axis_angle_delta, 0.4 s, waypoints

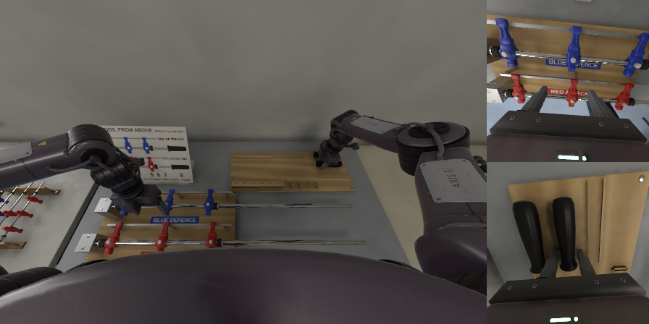R 581 -388 19, 0 0 -100, -100 -1 0, 36. L 298 303 170, -15 -1 -99, 0 -100 1, 80. Base. Head 0 56. Camera 127 0 712, 56 0 -83, 0 -100 0

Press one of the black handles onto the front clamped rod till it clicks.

right position: 0.0 0.0 0.4; rotation: 0.23 -0.96 0.17 0.3; gripper: 1.5
left position: 0.0 0.0 0.0
base: 0.0 0.0 0.0
head: 0.1 -0.1
